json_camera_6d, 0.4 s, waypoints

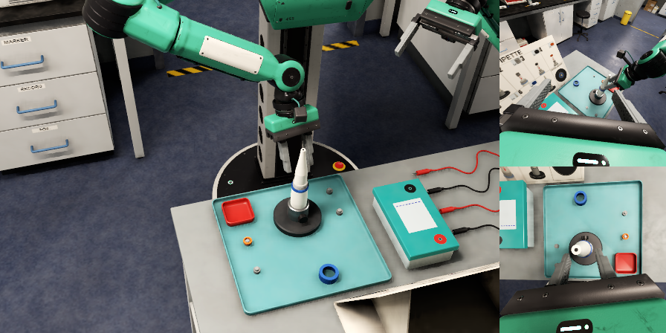R 108 -8 1396, 17 90 39, -91 29 -28, 44. L 356 -214 1263, -56 82 -10, -75 -46 48, 110. Camera 1191, 0 -69 -73
{"right": {"position": [0.108, -0.008, 1.396], "rotation": [0.372, 0.310, -0.875, -0.913, 0.294, -0.283], "gripper": 0.044}, "left": {"position": [0.356, -0.214, 1.263], "rotation": [-0.345, -0.343, -0.874, -0.753, -0.456, 0.476], "gripper": 0.110}}

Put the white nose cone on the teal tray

{"right": {"position": [0.115, 0.015, 1.399], "rotation": [0.371, 0.307, -0.877, -0.913, 0.295, -0.283], "gripper": 0.044}, "left": {"position": [0.356, -0.214, 1.264], "rotation": [-0.345, -0.345, -0.873, -0.752, -0.455, 0.477], "gripper": 0.110}}
